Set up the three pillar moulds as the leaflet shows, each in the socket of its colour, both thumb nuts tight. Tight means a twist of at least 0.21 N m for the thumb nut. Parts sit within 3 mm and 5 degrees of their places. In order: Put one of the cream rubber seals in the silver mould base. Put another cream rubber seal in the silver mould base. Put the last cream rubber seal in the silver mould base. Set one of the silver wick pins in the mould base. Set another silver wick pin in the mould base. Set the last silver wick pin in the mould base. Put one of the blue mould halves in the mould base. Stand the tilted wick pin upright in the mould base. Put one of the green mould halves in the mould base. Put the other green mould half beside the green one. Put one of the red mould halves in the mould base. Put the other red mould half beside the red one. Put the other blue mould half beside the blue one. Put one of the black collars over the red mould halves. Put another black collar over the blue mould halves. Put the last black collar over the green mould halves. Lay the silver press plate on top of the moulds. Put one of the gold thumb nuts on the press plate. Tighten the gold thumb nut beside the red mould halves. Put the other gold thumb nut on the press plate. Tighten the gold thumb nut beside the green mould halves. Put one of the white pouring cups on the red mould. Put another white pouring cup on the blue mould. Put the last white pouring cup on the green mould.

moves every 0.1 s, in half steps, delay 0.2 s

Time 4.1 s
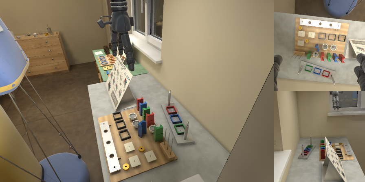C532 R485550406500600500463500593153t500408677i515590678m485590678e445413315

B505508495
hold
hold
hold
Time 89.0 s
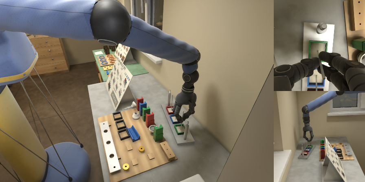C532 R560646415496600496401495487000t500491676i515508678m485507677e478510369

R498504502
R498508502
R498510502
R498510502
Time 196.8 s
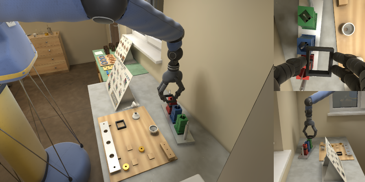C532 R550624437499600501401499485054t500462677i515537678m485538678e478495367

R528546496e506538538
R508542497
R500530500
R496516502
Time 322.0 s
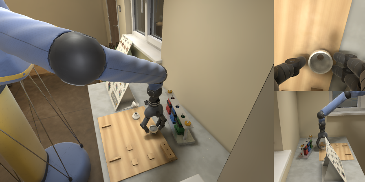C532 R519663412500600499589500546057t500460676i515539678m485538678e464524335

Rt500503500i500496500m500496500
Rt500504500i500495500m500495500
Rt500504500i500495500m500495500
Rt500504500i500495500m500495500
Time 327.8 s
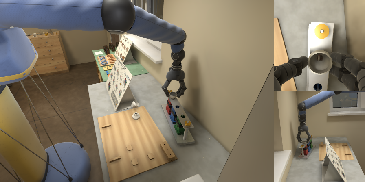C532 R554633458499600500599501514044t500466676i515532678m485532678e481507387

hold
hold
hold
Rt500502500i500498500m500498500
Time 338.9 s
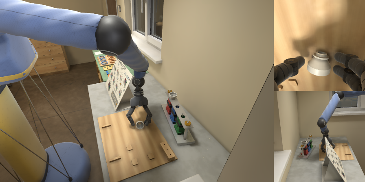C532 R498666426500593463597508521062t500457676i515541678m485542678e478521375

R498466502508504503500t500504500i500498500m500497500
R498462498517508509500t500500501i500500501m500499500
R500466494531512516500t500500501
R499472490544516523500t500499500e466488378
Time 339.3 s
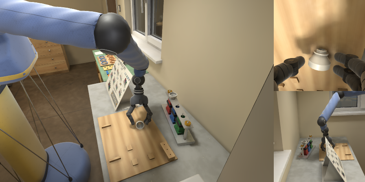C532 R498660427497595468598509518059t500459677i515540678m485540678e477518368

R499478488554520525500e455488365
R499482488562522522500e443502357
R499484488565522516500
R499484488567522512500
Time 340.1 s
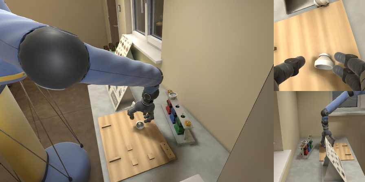C532 R498653425478588543598520508061t500458677i515541679m485540678e451522313

R493492490559514476500
R495494492545512479500
R496498494529508484500
R496500498515504491500
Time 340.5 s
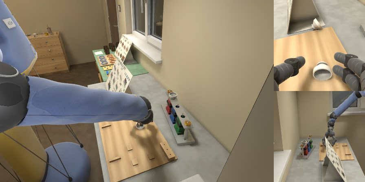C532 R498651423493563577600506504061t500458677i515541679m485540678e434527297

hold
hold
hold
hold
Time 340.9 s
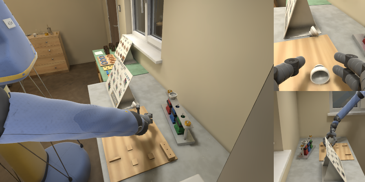C532 R498651422498556583600500502061t500458677i515541679m485540678e432529296

R500506496500498500500
R503516492500492500500
R505528488500488500500
R505534490500488500500
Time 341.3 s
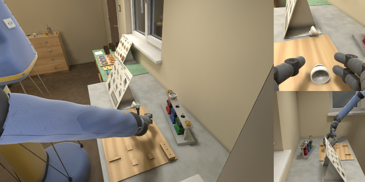C532 R499653422497556583600500504061t500458677i515541679m485540678e433530297

R504536494500490500500
R500534500
R498528502
R494522506
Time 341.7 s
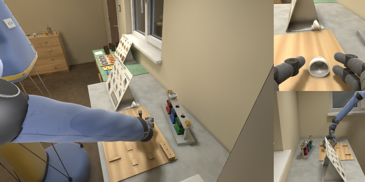C532 R500661420491555583599500511061t500458677i515541679m485540678e436534301

R496516506
R496510506
R498502504500498498500
hold
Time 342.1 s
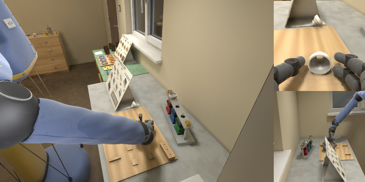C532 R500665421491556583599501511061t500458677i515541679m485540678e437537303

hold
Rt500504500i500495499m500496500
Rt500505500i500494499m500495500
Rt500505500m500495500
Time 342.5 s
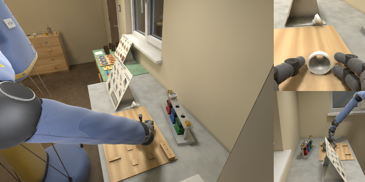C532 R500665421490556583599500512060t500458677i515541679m485540678e438537304

Rt500505500i500495500m500495500
Rt500505500i500496500m500495500
Rt500505500i500496500m500495500
Rt500500499i500496500m500499500
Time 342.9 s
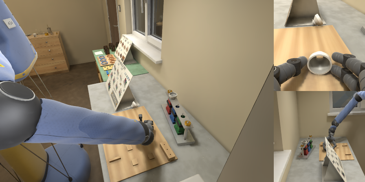C532 R500665421490556583599500512047t500465677i515533678m485534678e438537304

Ri500496501
Ri500496501
Rt500501500i500500499m500498500
R496498502t500505500i500499499m500496499
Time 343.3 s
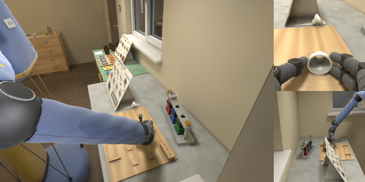C532 R500665421490556583599500512046t500464676i515530678m485534678e438537304

Rt500506499i500498499m500496499
Ri500497499m500496499
R498490500t500505499i500496499m500496499
R500478502498500500500
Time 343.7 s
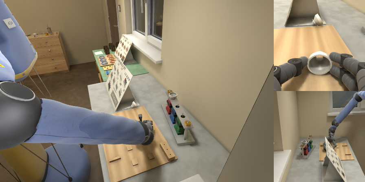C532 R499665421490556583599500512044t500466676i515530678m485533678e438537304

R508460503494500502500e510476501
R521444509490498503500e516464505
R539430512482496503500e527460514
R553422519472494506500e540458529
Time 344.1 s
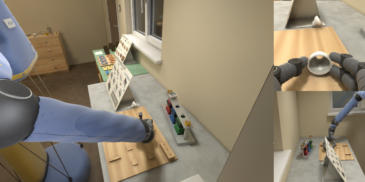C532 R502658422490558581599501512044t500466676i515530678m485533678e439532303

R568418522466494506500e559450550
R574420525462494504500
R576422527458492503500
R580424529452492499500
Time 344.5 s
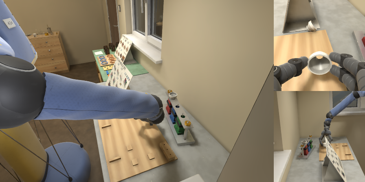C532 R512645425486571569599507514044t500466676i515530678m485533678e448522310

R586422531448492495500e596426628
R588422530443492492500e594418646
R588424530443494488500e588420655
R582438531443496486500
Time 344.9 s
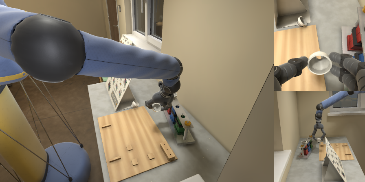C532 R530631429485589542598510515044t500466676i515530678m485533678e465507333

R578454529445498482500
R574468527447498481500
R566486524453498481500e540474660
R552502523461500483500
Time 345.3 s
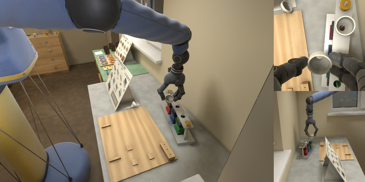C532 R547621434494600506599505514044t500466676i515530678m485533678e477495363

R531514514473500488500
R512518507486500493500
hold
hold
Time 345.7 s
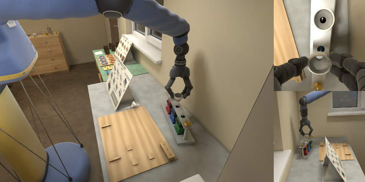C532 R557622437503599484599500514044t500466676i515530678m485533678e481495382

hold
hold
hold
hold
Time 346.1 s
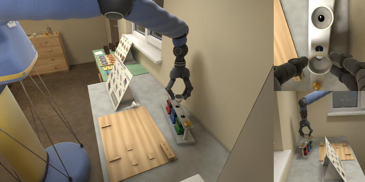C532 R557623437504598483599499514044t500466676i515530678m485533678e481495383

hold
hold
R496498500
hold
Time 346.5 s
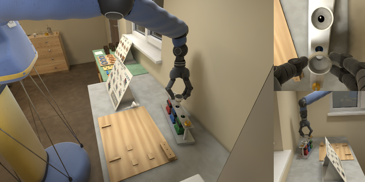C532 R557623437504598483599499514044t500466676i515530678m485533678e481495383

R496496500
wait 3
R496500500
R496506502
R496510502
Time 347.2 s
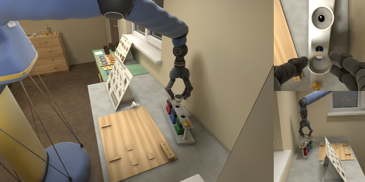C532 R557623437504598483599499514044t500466676i515530678m485533678e481495383

R496512502
R496512500
R496514500
R496514502
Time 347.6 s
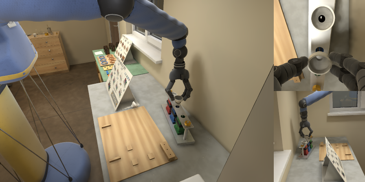C532 R557627437504598482599499514044t500466676i515530678m485533678e481497383

R496516502
R496516502
R498516500
R498512500
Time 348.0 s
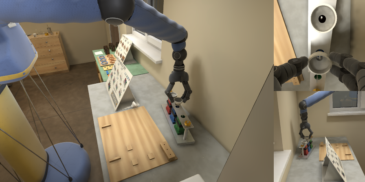C532 R556631437504598482599499514044t500466676i515530678m485533678e481500384

R498506500
R496502500
R496502500
hold
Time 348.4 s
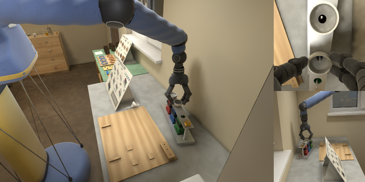C532 R557633437504598483599499514044t500466676i515530678m485533678e481501384

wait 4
R496496502
hold
hold
hold
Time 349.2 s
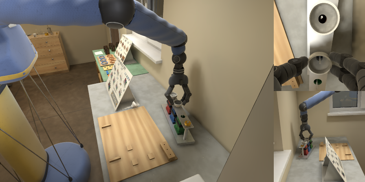C532 R557634437504598483599499514044t500466676i515530678m485533678e481502385

hold
hold
R498498502
R498500502
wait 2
R496496500
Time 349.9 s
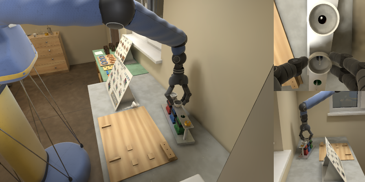C532 R557634437504598483599499514044t500466676i515530678m485533678e481502385

hold
Rt500504499i500498499m500497499
Rt500501500i500499500m500499500
Rt500499500i500501500m500501500
Rt500498500i500502500m500502500
Rt500497500i500504500m500503500
Rt500496500i500504500m500504500
Rt500498500i500505500
Rt500499500i500504500
